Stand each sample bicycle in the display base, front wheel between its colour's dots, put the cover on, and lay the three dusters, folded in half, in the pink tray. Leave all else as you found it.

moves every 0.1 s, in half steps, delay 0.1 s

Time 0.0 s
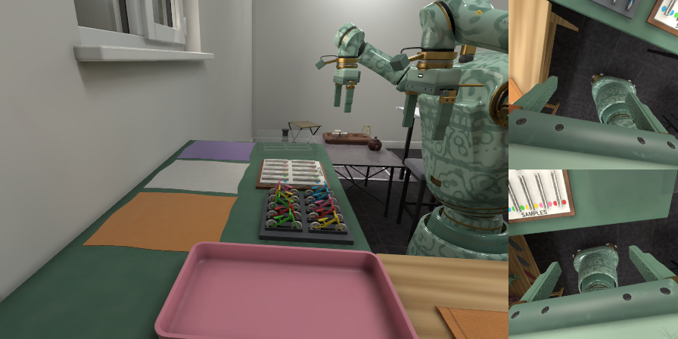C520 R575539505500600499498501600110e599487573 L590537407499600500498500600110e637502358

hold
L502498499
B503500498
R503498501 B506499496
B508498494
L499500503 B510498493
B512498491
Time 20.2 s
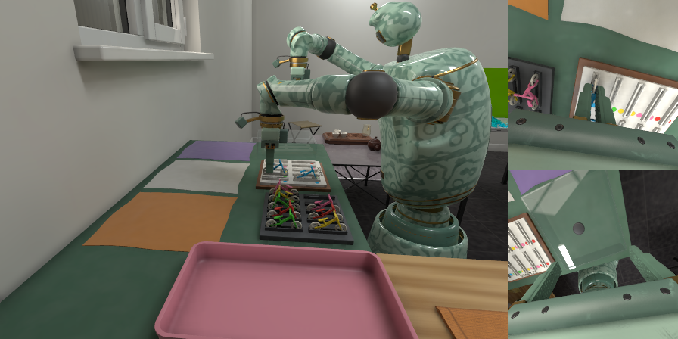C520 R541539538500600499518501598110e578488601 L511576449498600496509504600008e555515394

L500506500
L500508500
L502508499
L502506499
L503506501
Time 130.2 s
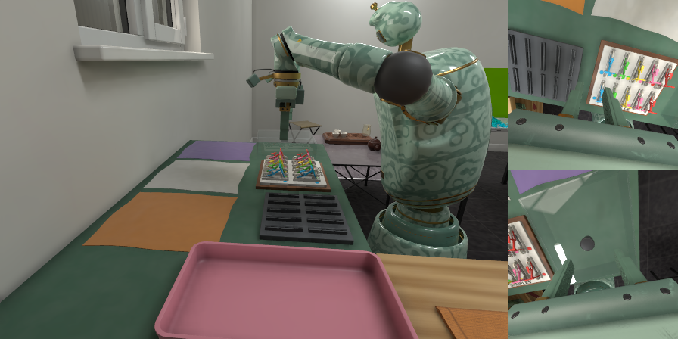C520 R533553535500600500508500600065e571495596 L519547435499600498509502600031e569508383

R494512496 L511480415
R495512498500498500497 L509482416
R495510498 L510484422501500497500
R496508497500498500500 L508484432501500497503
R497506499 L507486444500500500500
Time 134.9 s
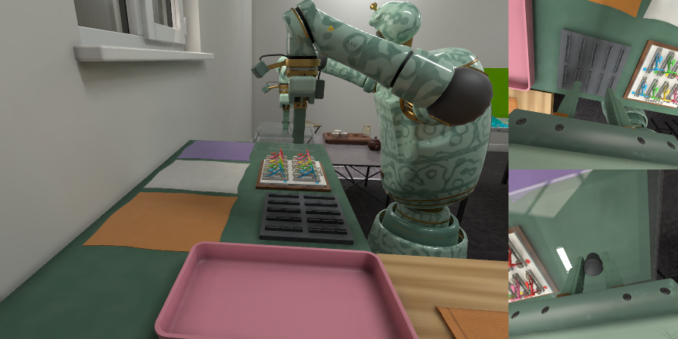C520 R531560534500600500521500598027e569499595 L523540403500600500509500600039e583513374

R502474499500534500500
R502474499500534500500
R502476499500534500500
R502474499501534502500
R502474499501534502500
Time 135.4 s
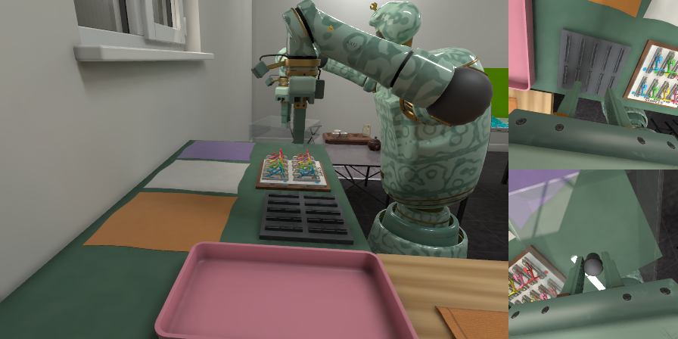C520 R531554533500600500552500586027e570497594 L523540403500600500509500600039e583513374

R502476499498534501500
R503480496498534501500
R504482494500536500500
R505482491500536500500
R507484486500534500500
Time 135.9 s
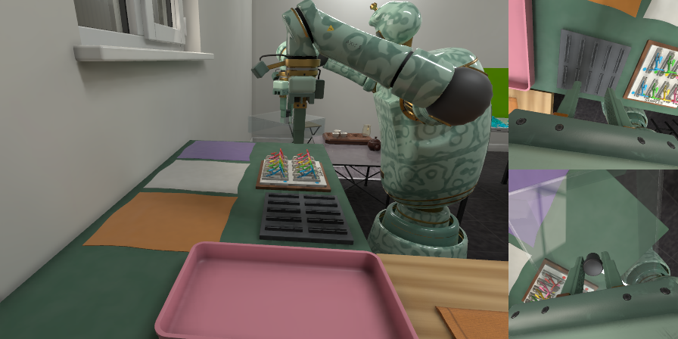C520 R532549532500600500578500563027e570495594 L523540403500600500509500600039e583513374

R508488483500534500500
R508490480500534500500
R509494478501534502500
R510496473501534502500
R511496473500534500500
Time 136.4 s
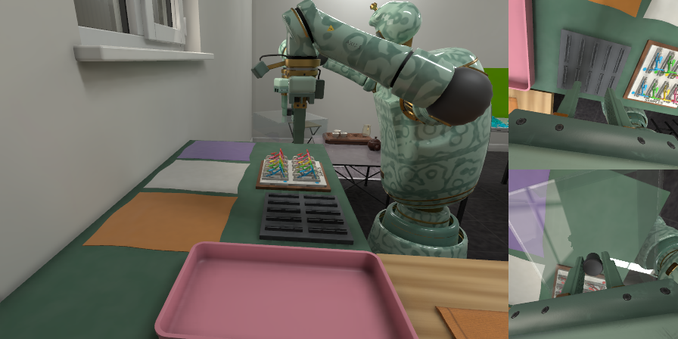C520 R534548527500600500594500534027e568494590 L523540403500600500509500600039e583513374

R511494473498534501500
R512496474498534501500
R510496475500534500500
R510496475500534500500
R510496475500534500500
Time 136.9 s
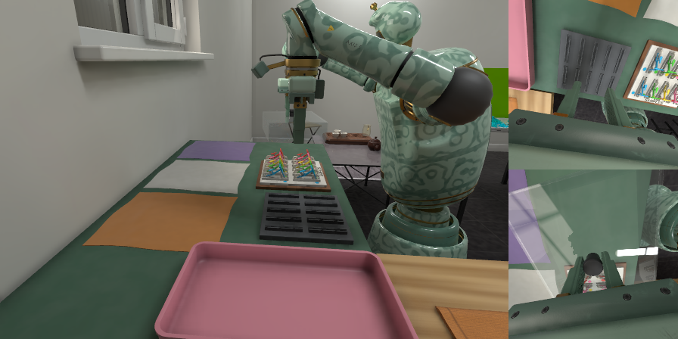C520 R536548519500600500600500501027e567495585 L523540403500600500509500600039e583513374

R509496478500530500500
R508496480500526500500
R506496488500514500500
R505496496500504500500
hold
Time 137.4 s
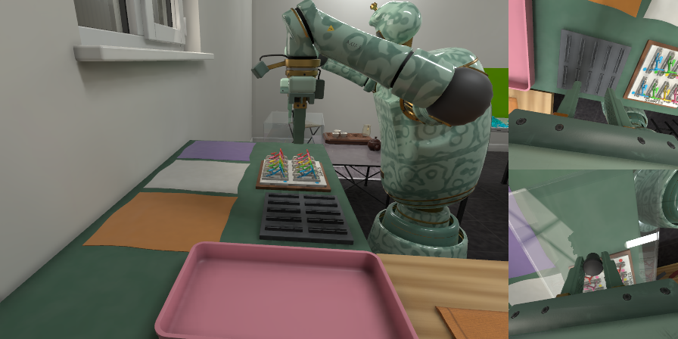C520 R538548515500600500598500482027e566495582 L523540403500600500509500600039e583513374

hold
B500501500
B500507503
B500518507
R500496496 B501531511
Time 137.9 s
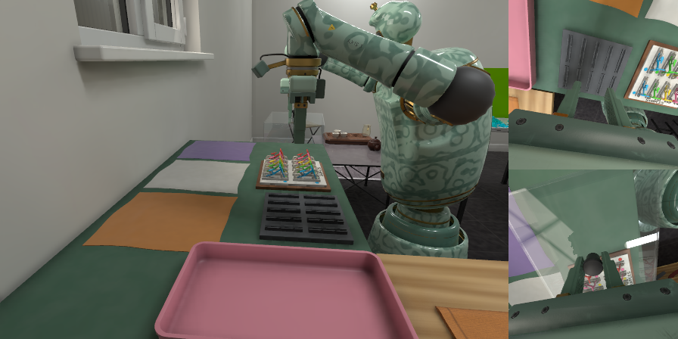C520 R537547512500600499599500483027e564495578 L524540399500600500508500600039e583513370

B501541515
B501547517
B500549518
R503496501501502502500 B500547517
R503496501 B500541515
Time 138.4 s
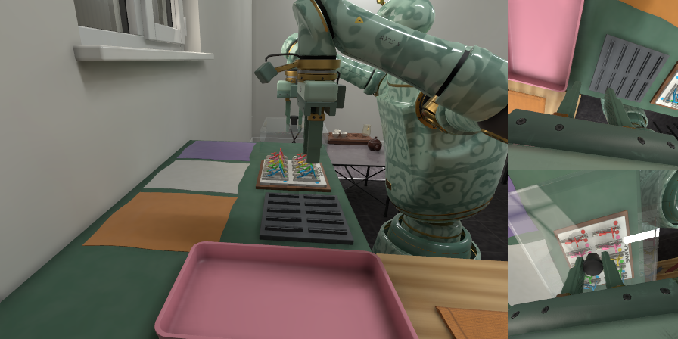C520 R532548479500600500599500489027e555495548 L526540366500600500502500600039e587513342

B501531511
B501520507
hold
hold
hold
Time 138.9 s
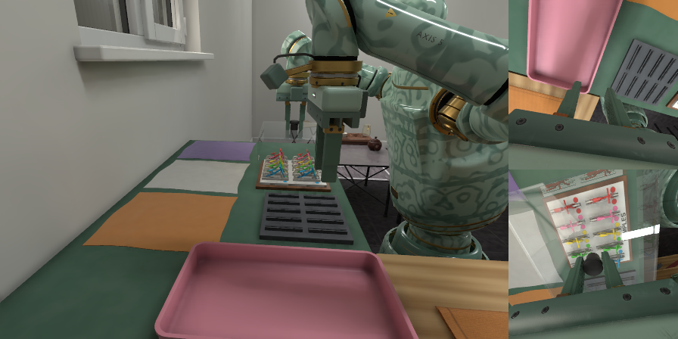C520 R531547467500600500600500491027e552495536 L527540354500600500500500600039e589513331

hold
hold
hold
hold
R503506501
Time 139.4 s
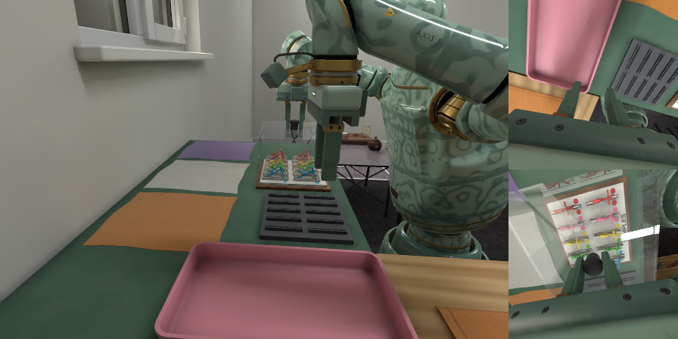C520 R531547468500600500600500491027e552495536 L527540354500600500500500600039e589513331

R504516503
R502522504499500498500
R502524504
R501526502
R501528502
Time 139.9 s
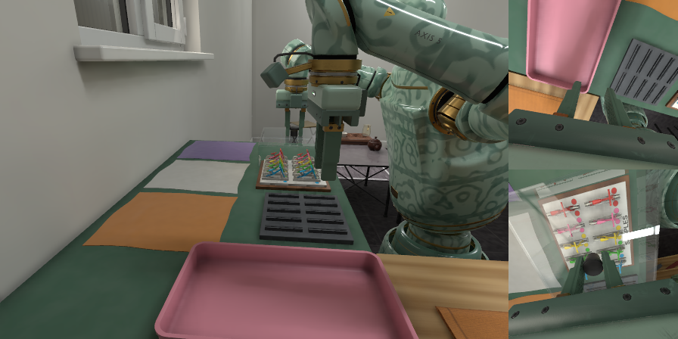C520 R531554468501600500600499491027e551499538 L527540354500600500500500600039e588513331

R503530501
R503528501
R502524499
R500518500
R503508501
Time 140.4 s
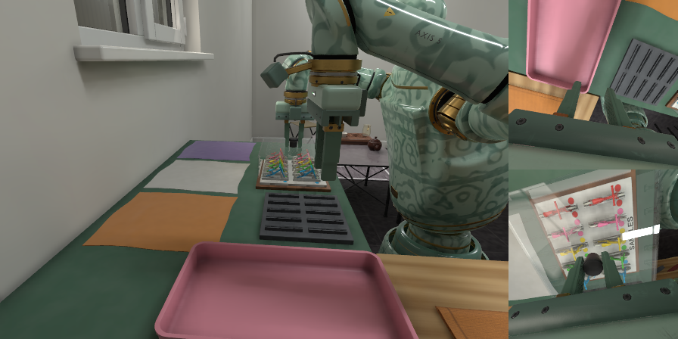C520 R531562468501600500600499491027e549504538 L527540354500600500500500600039e589513331

R503500501
hold
hold
R502500499
R502504499
R502506499499498503500
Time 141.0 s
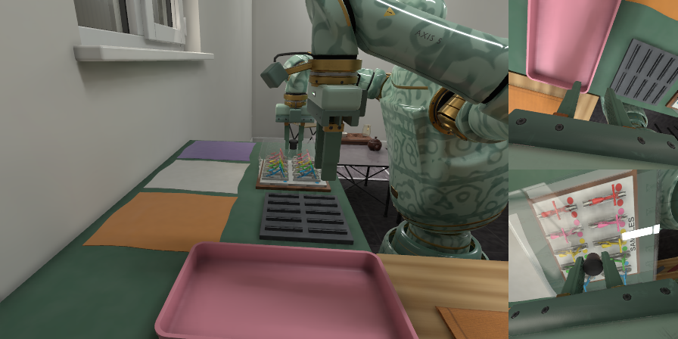C520 R531563468501600500600499491027e549505538 L527540354500600500500500600039e589513331

R500504500
R501504502500500500500
R503506501
R502506499
R502504499
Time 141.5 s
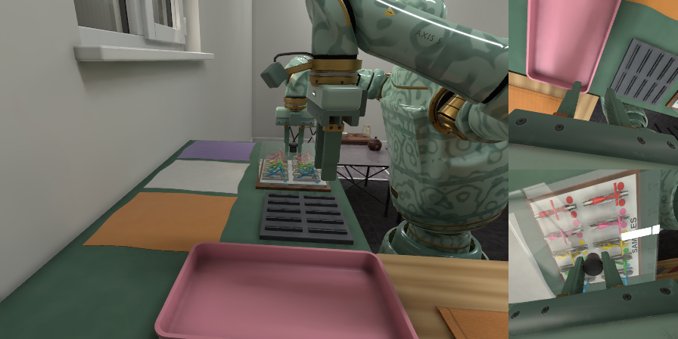C520 R531566468500600499600500491027e549506538 L527540354500600500500500600039e589513331

hold
R501500502
hold
hold
R500502500500500500523
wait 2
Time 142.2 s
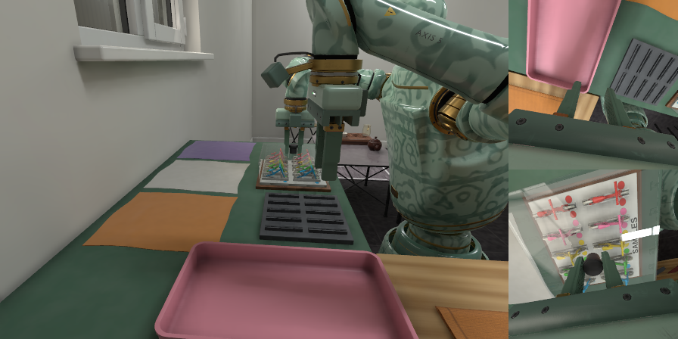C520 R531566468500600499600500492050e549506538 L527540354500600500500500600039e589513331

hold
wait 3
R500496500 L497500508500504500500
R500490500 L493500519500510500503
R501480502 L490500531500518500500
R503472501 L487502542500524500500
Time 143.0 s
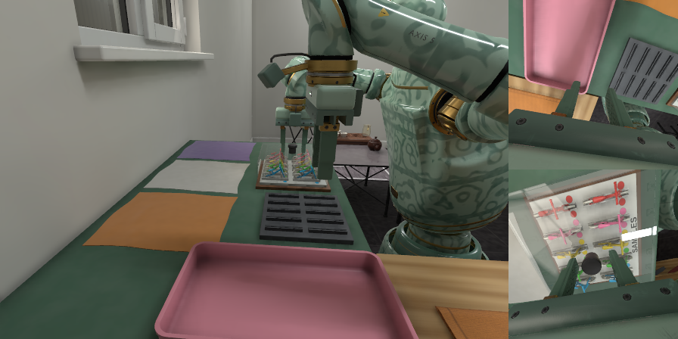C520 R531564468500600499600500491050e549505538 L525541358500600500507500600042e586512332

R502470499 L483502552500530500500
R500468500 L479504559500534500500
R500468500 L477504564501536502500
R502466499 L477504564501536502500
R503464501 L478502561500538500500
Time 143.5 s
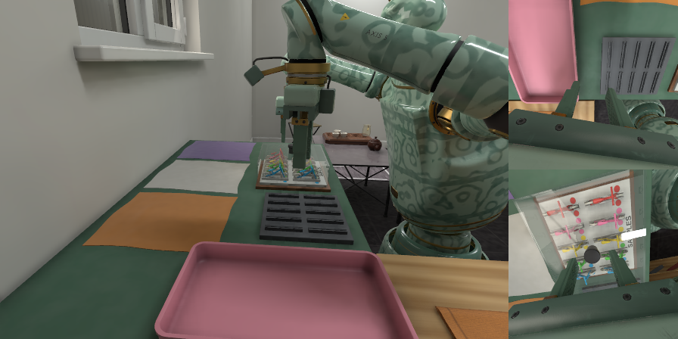C520 R531556468500600499600500491050e551500538 L519542374500600500538500593042e576509337

R498464505 L478502561500536500503
R486472513 L478504561501536502500
R477482522 L478504561501536502500
R470494530 L478504561500536500500
R467502533500498500500 L477502564500536500500
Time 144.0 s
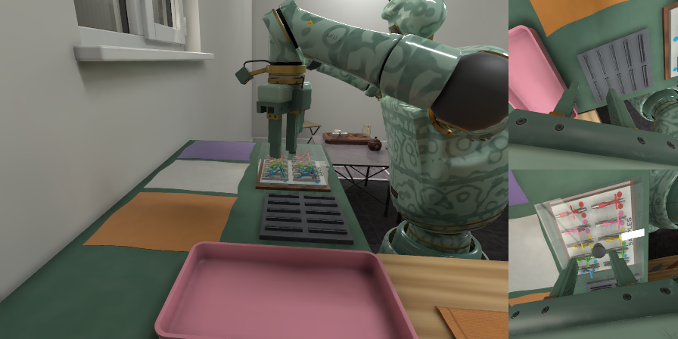C520 R526550472500600499600500492050e552497540 L512543390500600500567500574045e564508346

R464506537 L477502564501536502500
R463506538 L478502561501536502500
R463506538 L478504561500536500500
R463506538 L478502561500536500503
R463508538501498502500 L479502563501536502500
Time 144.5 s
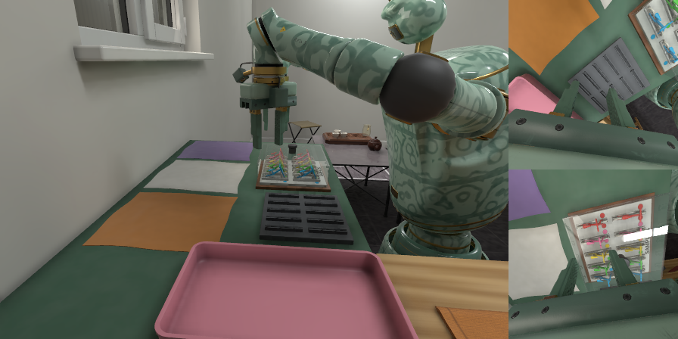C520 R516552482500600499600500492050e553498544 L506544407501600499588500547048e553508358

R464506537 L478502561501536502500
R464504537 L478506561501536502500
R463506538 L478506561501536502500
R462506536500498500500 L477510559500536500500
R463506535 L479512559500536500503
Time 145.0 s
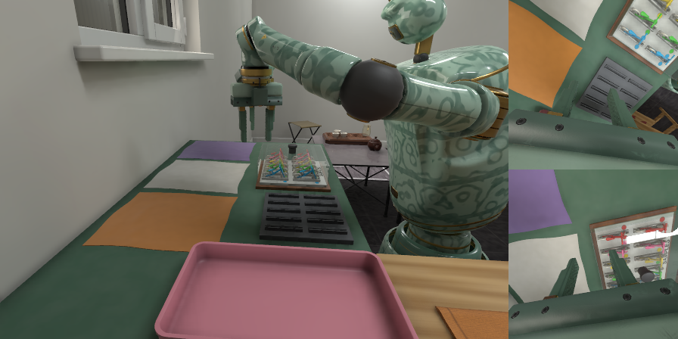C520 R505554492500600499600500494050e553500546 L499546424500600500599500515048e543511372

R463506535 L479516559501532502500
R464506537 L479520559501526502500
R464510537502498499500 L479528563501516502500
R467514533 L477534564
R473520526 L476538562
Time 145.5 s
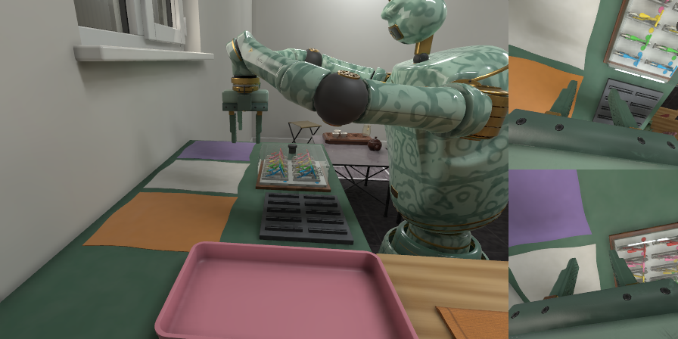C520 R495556501501600500600499495050e552502545 L492553440500600500600500495051e537517388

R479522521501500502500 L479538559
R486524513 L481536549
R494522507 L485530538
R499518503 L490522527
R501512502 L495514518e499518521
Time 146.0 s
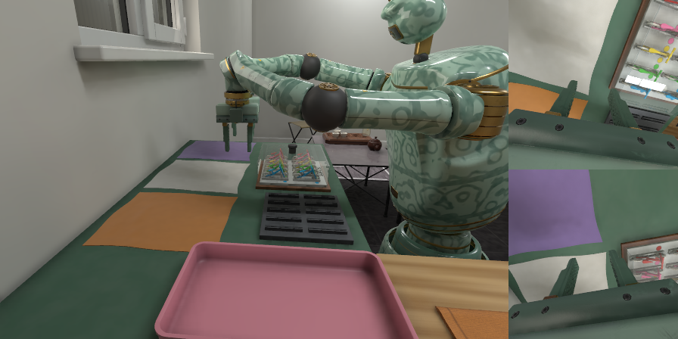C520 R491563504500600500600500495050e551506545 L488563452501600500600499495051e535522401

L498506510
R502500499
hold
L502498499
hold
B501501500
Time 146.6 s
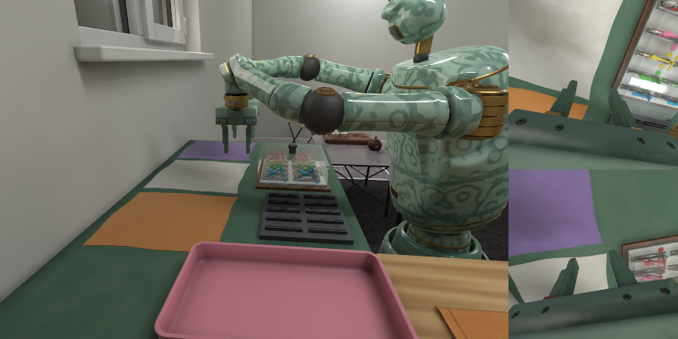C520 R491564504500600500600500495050e551506545 L487564454500600500600500495051e535524403

B503502500
B504503499
B506503498
B508505498
B510506498
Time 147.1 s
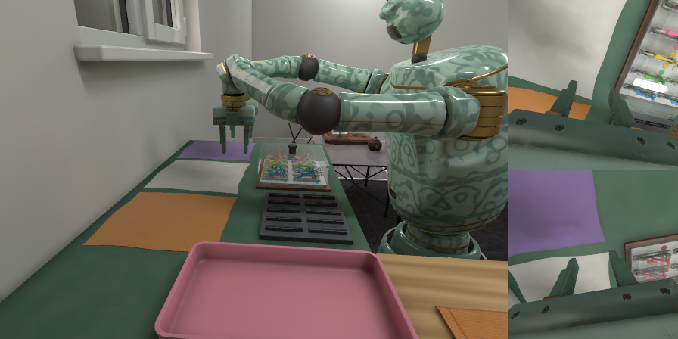C520 R488563504500600500600500495050e548506544 L484563453500600500600500495051e532524402

R499500498 B511507498
B512507497
B513508497
B514509497
B515510497
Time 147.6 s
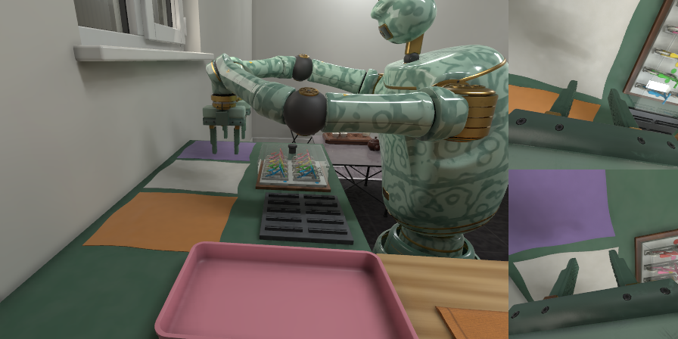C520 R482564502500600500600500494050e542506542 L477564451500600500600500494051e524524399

B515510496
B516510496
B516510496
B516510497
B515509497
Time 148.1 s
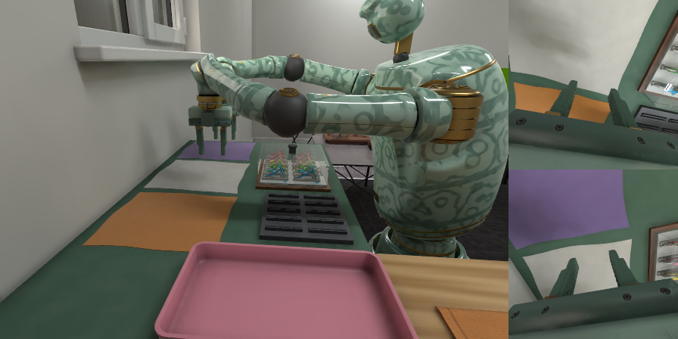C520 R473564499500600500600500492050e534506539 L468564449500600500600500493051e514524397

B515509497
B514509496
B513509497
B512508497
B511507497
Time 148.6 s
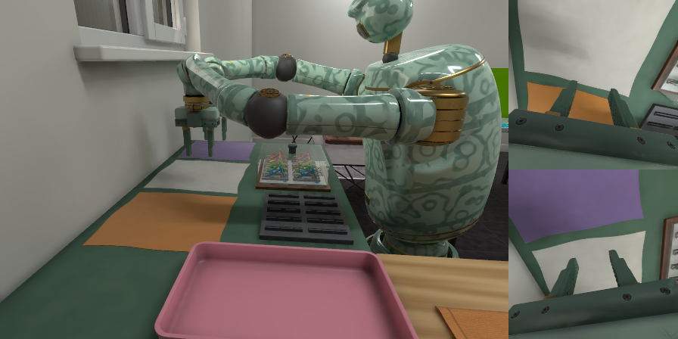C520 R466564498500600500600500491050e527506536 L460564447500600500600500491051e506524394

B510506498
B508505499
B506503499
B504502499
B502502499
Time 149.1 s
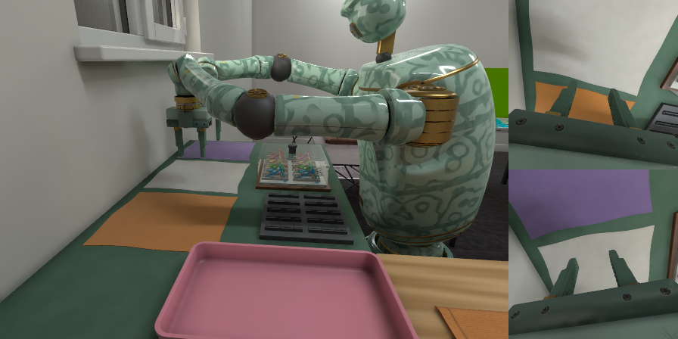C520 R462564497500600500600500490050e523506535 L456564446500600500600500491051e501524393

hold
hold
hold
hold
hold
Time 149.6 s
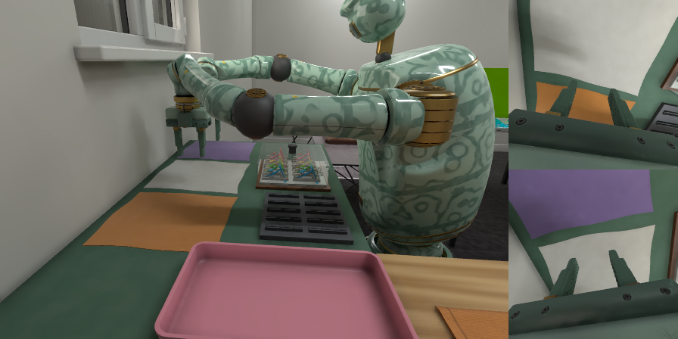C520 R462564497500600500600500490050e523506535 L456564446500600500600500491051e501524393

R502506499 L501508497
R502516499 L501518497
R504528498500502500500 L500530496500502500500
R504536498 L499538494
R503542496498502501500 L501546493501504502500
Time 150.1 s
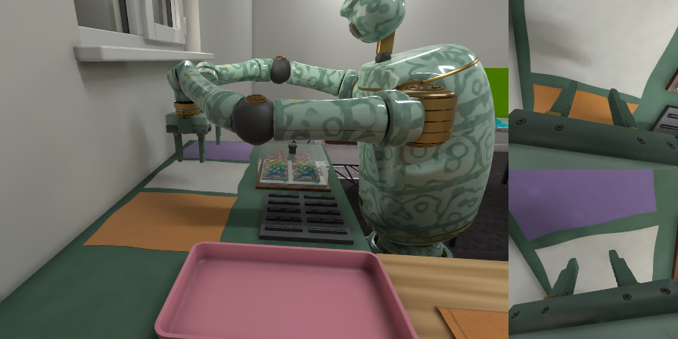C520 R462569496500600500599500489050e523510535 L455570445500600500599500490051e501528392

R503544496 L501548493
R504540498500502500500 L501544493
R504534498 L500538496498502501500
R502528499 L501532497
R502526499 L502530499
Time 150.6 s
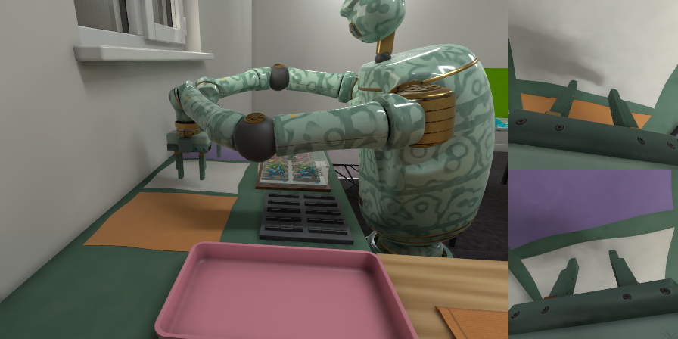C520 R462580496500600499599500488050e522516536 L455582443499600499599501488051e502536390

R502520499 L500522500
R502514499 L500516500
R500508500 L502510499501500502500
R500506500 L502508499
R502506499 L502508499
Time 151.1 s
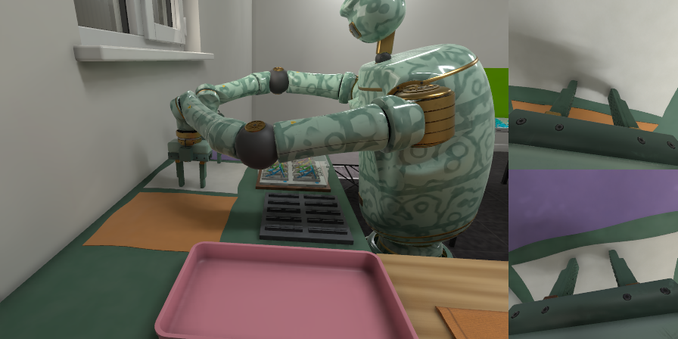C520 R462584496500600499599500488050e522518536 L455586443499600500599501488051e502539390

R503506501 L500508500
L500508500500500500497
hold
R500504500
hold
hold
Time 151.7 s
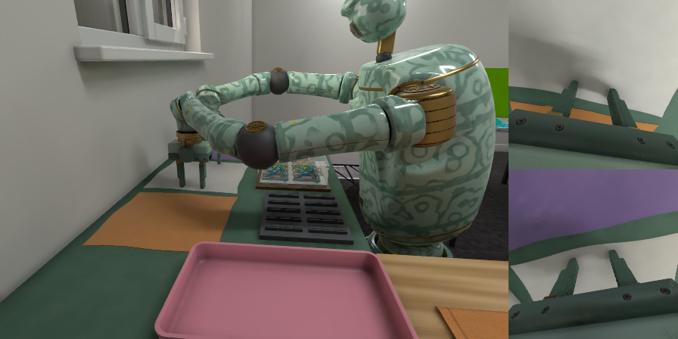C520 R462584496500600499599500488050e522518536 L456586443499600499599501488049e502539390

hold
R501504502500500500490 L500506500501500502497
R501504502500500500490 L500504500
R500504500500500500490 L498504501500500500497
R500504500500500500490
R500504500500500500490 L498504501501500502497
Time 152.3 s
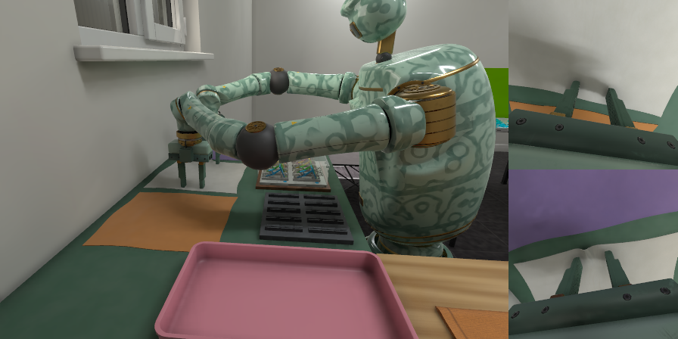C520 R462584496500600499599500488032e522518536 L456586443500600499599500487043e502539390

hold
L500504500501500502497
hold
L497504499500500500497
hold
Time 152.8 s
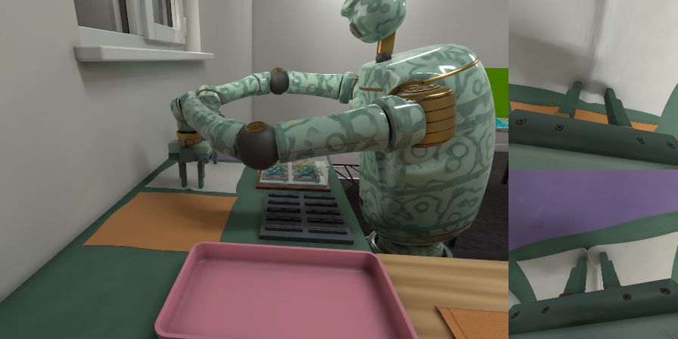C520 R462584496500600499599500488022e522518536 L456586443499600500599501487036e502539390

L498504501501500502497
hold
L500504500500500500497
hold
L499504498500500500497
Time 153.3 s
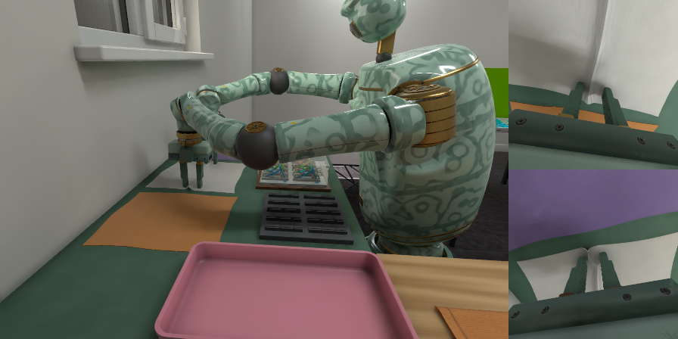C520 R462584496500600499599500488022e522518536 L456586443499600500599501487031e502539390

hold
L499504498501500502497
hold
L499504498498500501497
hold
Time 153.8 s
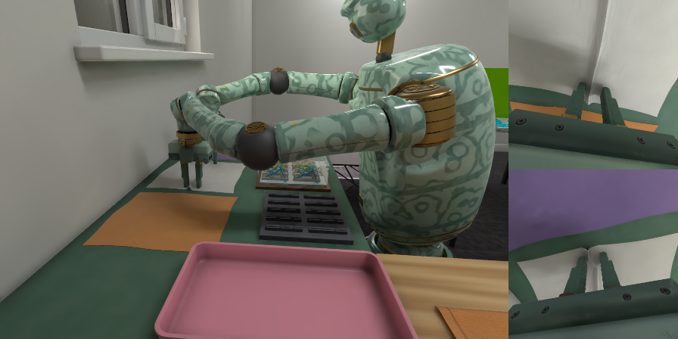C520 R462584496500600499599500488022e522518536 L456586443499600500599501487023e502539390

L497504499500500500497
hold
hold
R500504500500500500490 L500504500500500500497
R500504500500500500490
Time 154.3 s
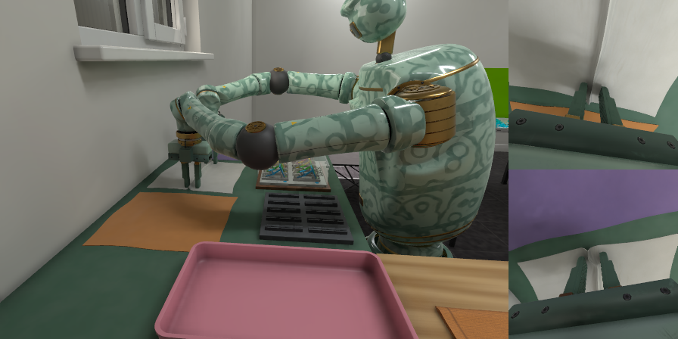C520 R462584496500600499599500488021e522518536 L456586443499600500599501487018e502539390

R501504502500500500495 L500504500500500500497
hold
L499504498498500501497
hold
L499504498500500500497
